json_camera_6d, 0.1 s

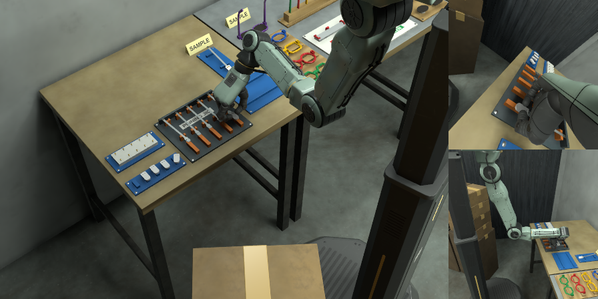R 30 -110 1837, 7 64 76, -80 49 -34, 4, tips 22 40 129, 24 72 131, 8 54 76, -13 51 68. Base. Camera 1324, -5 -66 -75
{"arm": {"position": [0.030, -0.110, 1.837], "rotation": [0.594, 0.587, -0.551, -0.801, 0.495, -0.337], "gripper": 0.004, "thumb": [0.022, 0.040, 0.129], "index": [0.024, 0.072, 0.131], "middle": [0.008, 0.054, 0.076], "ring": [-0.013, 0.051, 0.068]}, "base": [0.000, 0.000, 0.000]}

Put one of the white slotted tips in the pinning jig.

{"arm": {"position": [0.028, -0.111, 1.839], "rotation": [0.593, 0.589, -0.549, -0.802, 0.494, -0.336], "gripper": 0.005, "thumb": [0.022, 0.039, 0.128], "index": [0.024, 0.073, 0.131], "middle": [0.008, 0.054, 0.076], "ring": [-0.013, 0.050, 0.068]}, "base": [0.000, 0.000, 0.000]}
